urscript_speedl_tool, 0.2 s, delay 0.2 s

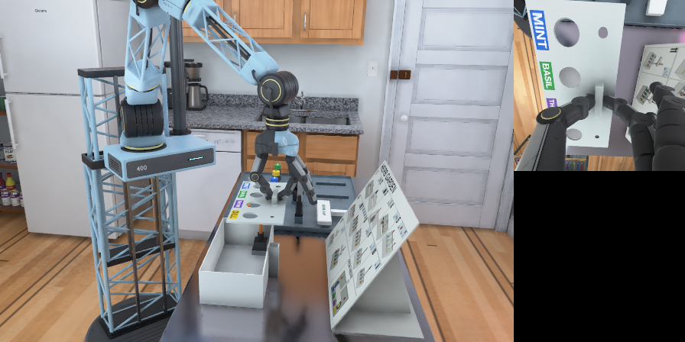R 54 428 1117, 0 100 1, 99 0 -12, 7, tips 0 -18 175, 30 95 177, 0 13 177, -30 100 174. Camera 1538, 0 31 95, 100 -1 0

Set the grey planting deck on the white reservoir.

speedl(in_tool([-0.169, -0.073, 0.086, 0.00, 0.00, 0.00]), a=5)
rq_move(255)
set_thumb([0.000, 0.000, 0.000])
set_index([0.000, 0.000, 0.000])
set_middle([0.000, 0.000, 0.000])
set_ring([0.000, 0.000, 0.000])
